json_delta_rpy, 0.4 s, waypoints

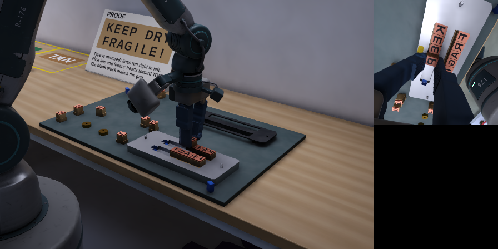R 453 -110 61, 0 0 -100, -100 -4 0, 20. Base. Camera -260 -699 523, 70 58 -41, 64 -77 1

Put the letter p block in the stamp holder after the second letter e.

{"arm": {"position": {"x": -0.8, "y": -2.3, "z": -14.3}, "grip": 0.01}}
